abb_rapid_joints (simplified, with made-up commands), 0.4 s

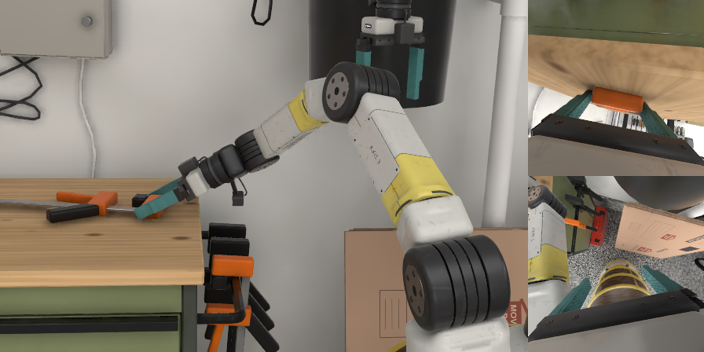R joints -22 10 -1 79 -9 94 21, 509 -59 1276, 0 0 -100, 0 -100 0, 110. L joints -20 55 -27 73 -67 39 -72, 864 272 1008, 55 67 -50, -78 63 0, 99. Camera -753 1002 1566, 82 -51 -27, -52 -85 3
T_ROB_R: MoveAbsJ [-21.8,10.4,-0.6,78.7,-8.5,94.2,20.9], v10, fine, tool0;
T_ROB_R: g_MoveTo 110.0;
T_ROB_L: MoveAbsJ [-20.5,55.5,-26.8,72.9,-67.2,39.4,-71.9], v10, fine, tool0;
T_ROB_L: g_MoveTo 99.0;

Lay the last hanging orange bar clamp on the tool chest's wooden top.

T_ROB_L: MoveAbsJ [-22.9,51.2,-26.1,75.8,-66.0,41.9,-73.0], v150, fine, tool0;
